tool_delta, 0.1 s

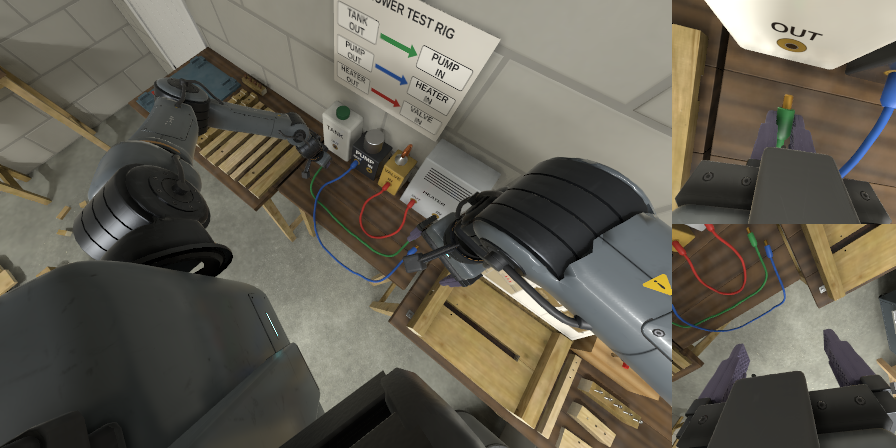R 191 449 79, 0 100 0, 52 0 -85, 94. L -49 822 545, 21 93 29, 80 0 -60, 19. Base. Camera 870, 0 95 31, 100 0 0

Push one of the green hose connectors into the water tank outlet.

R500500500 L527494491499500504481 B500500500
